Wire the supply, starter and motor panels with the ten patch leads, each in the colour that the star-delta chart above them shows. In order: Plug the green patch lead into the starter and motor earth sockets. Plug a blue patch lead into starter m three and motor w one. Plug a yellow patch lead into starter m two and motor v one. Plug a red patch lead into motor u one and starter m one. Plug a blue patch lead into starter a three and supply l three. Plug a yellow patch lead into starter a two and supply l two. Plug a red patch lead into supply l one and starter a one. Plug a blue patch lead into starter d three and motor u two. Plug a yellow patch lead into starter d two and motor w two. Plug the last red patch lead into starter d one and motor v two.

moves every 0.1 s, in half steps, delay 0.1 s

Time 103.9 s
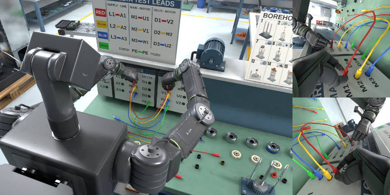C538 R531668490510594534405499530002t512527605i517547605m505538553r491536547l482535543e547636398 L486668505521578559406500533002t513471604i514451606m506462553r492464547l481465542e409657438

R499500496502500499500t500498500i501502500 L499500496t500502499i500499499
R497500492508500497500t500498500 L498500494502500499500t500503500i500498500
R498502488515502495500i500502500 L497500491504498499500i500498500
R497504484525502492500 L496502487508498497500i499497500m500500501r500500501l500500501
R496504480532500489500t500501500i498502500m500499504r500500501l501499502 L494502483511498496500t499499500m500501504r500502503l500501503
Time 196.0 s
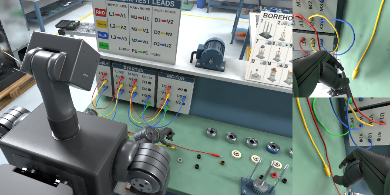C538 R534711437564576491526490596011t513522604i513556605m505537563r492534555l482533550e510697346 L425711472443576530465511407012t513478604i513444605m506464562r491466555l482468550e396697380

L502508499
hold
R499500498500502500500
hold
hold
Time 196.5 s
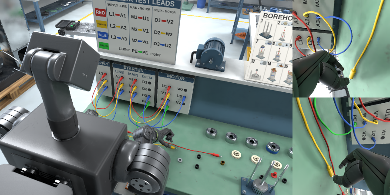C538 R533712437563576487531491595011t513522604i513556605m505537563r492534555l482533550e506697348 L425712472441576527469509405012t513478604i513444605m506464562r491466555l482468550e399697381

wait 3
R501500497 L501498497
hold
hold
R502508499494498502500e493498504 L501508497494500502500
R502516499491498503500e487498506 L502516499490500501500
R502524499491498503500e489498506 L500522500490500501500
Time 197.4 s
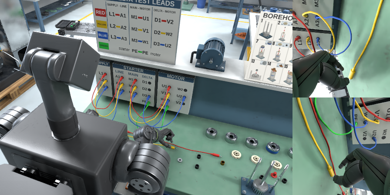C538 R533713437563576485531493595011t513522604i513556605m505537563r492534555l482533550e505697348 L426713472440576526469507405012t513478604i513444605m506464562r491466555l482468550e399697381

R500526500e494500502 L500524500
R499526498 L499526498496502501500
R499524498 L501524497
R499518498 L499518498
hold
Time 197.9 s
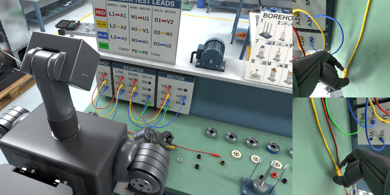C538 R533718437562576483530497595011t513522604i513556605m505537563r492534555l482533550e504697349 L426718472440577523468503405012t513478604i513444605m506464562r491466555l482468550e400697382

R501504497
Rt502501501i500498500 Lt502498500i500502500
Rt502503501i501496500 Lt501496500i500505500
Rt502504500
Rt502505500i500495500 Lt502495500i501506500
Rt502506500i500495500 Lt502496500i501506500
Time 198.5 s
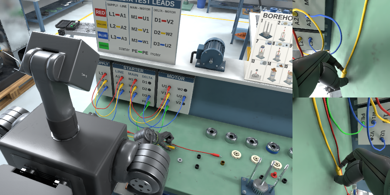C538 R533719437562576483530496595009t511524605i513555605m505537563r492534555l482533550e504697349 L426719472440577523468503405008t511475604i513446606m506464562r491466555l482468550e400697382

Ri501494500 Lt502496500i501507499
Rt502505500i501493500 Lt501496500i501508499
Rt502506500i501492500 Lt501496500i501508499
Rt502502500i501494499 Lt501497499i501506498
Rt502506498i502491497m500500499l500500499 Lt502493497i502510496m500500499r500500499l501499499
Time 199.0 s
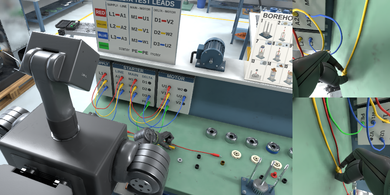C538 R533719437562576484530496595002t511529605i513551607m505537563r492534555l482533550e504697349 L426719472440577523468503405003t512472605i513449607m506464562r491466555l482468550e400697382

Rt502511496i502487495m500500497r500500498l501500498 Lt502489496i502514495m500500497r500500497l501500498
Rt503513495i503485494
Rt502513496i503484494m500500497r500500497l501500498 Lm500500497l501500498
Rt502512496m500500497l501500498 Lm500500497r500500498l501500498
Rr500500498 Lr500500498
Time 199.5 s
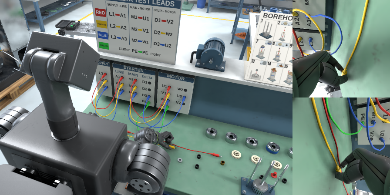C538 R534719437562576484530496595001t512531604i513551606m505537559r492534553l483533548e504697349 L426719472440577523468504405001t512471604i513450606m506464559r492466553l483467548e400697382

Rm500500497r500500498l500500498 Lm500500497r500500498l500500498
hold
Rm500500497r500500498l500500498 Lm500500497r500500498l500500498
hold
R499492496502500499500m500500498r500500498l500501498 L501490496504500499500
R496470495510500499500 L503470495509500497500m500499499r500499498l500499499
R496446495515492495500m500501498r500501498 L513448489515506495500
R496428493516482492500t501508497i501488496l500501499 L532434481518516498500t501493498i501508497m500499499
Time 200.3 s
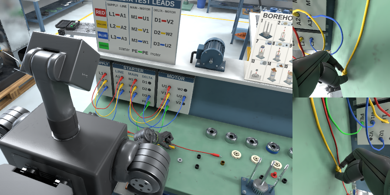C538 R533717437563576485530494595001t512530604i514550606m505537554r492533549l482533544e504697348 L426717472441577525468505405002t512471604i513451606m506463554r492466549l482467544e399697381

R497426491513470489500t501505499i501491498m500501500r499501500l500501500 L552436472519528500500t501496499i501505498m500500501r500499500l500499500
R499432490511462488500t501507498i501490497m500499502r499502501 L567444467516538503500t501494499i501506498
R503438489506456487500t501510498i502489497l500500501 L575452467513544506500t501493498i501508498
R503442489504454488500t502512496m500500501r500501500 L579456465511546507500t501491497i501509497
R503442489504454486500t502513496i502488496m500500499r500501499 L579458465509548508500t501490497i502510497m500500499
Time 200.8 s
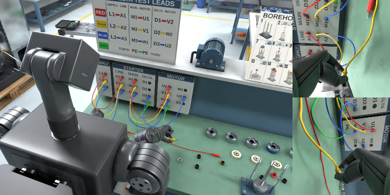C538 R533703437569573505509484598002t511528605i513549606m506537554r491535549l482534544e510698341 L436705468447572544450516415003t512472605i513450606m506463554r492465548l482465544e397697378

R503442489504454486500t502514495i502487495l500501499 L579458464509548508500t501489496i502511496r499499499l500500499
R503442489504454488500i502486495m500500499 L577458464511548507500
R504442488504452488500t502513496r500500499 L577458466511548507500
R505442490504452488500m500501499 L577458466511548507500
R505444490503452489500 L577456466509548508500
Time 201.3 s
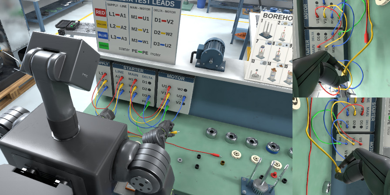C538 R534691436569566530475482595001t512529605i514549606m506537554r491536548l482535543e526695334 L453696462462566565424518437002t512472604i514451606m506463553r491464547l482465543e394697380

R505442490503454489500 L577458466509548508500
R505442490504454488500 L577456466511548507500
R505442490504454488500 L575458467511546507500
R505442490504452488500 L575458467511548507500
R507444496503452489500 L576458475509548508500
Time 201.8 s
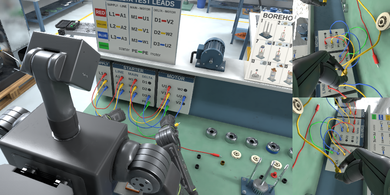C538 R534679435561559554444484581002t512529605i514549606m506538553r491536547l482535543e546685329 L470687455482559579407516467002t512472604i514451606m506463553r491464547l482465543e394696387

R511446507499452490500 L576460488505548509500
R516454530494454494500 L574466513499546511500
R526462561486456496500 L570474546491546511500
R536474589479460501500 L562480580483542512500
R545482611473466502500 L555486608477538514500
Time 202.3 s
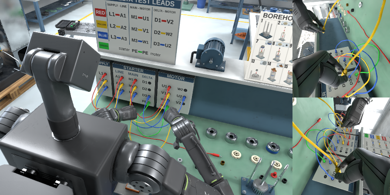C538 R536670439543557570419491558002t512529605i514549606m506538553r491536547l482535543e566667332 L487680454505556582400510500002t512472604i514451606m506463553r491464547l482465543e399691402

R547486623472468503500 L548490625473534513500
R545488628470470504500 L543492629471530514500
R538490620474472504500 L538490620472526511500
R530492604478476503500 L532490603477522508500
R521494582484482503500 L523492583483518506500
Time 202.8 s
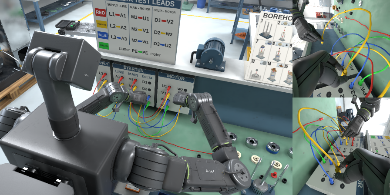C538 R546668463527571565408499539002t512529605i514549606m506538553r491536547l482535543e569657357 L498680478516571569403500523002t512471604i513451606m506463553r491464547l482465543e407674426

R514496561488488502500 L516494562
R511500547 L512496549494506502500
R509502539 L509500541
R508504529 L508502531t502489496l500499500
R504502518
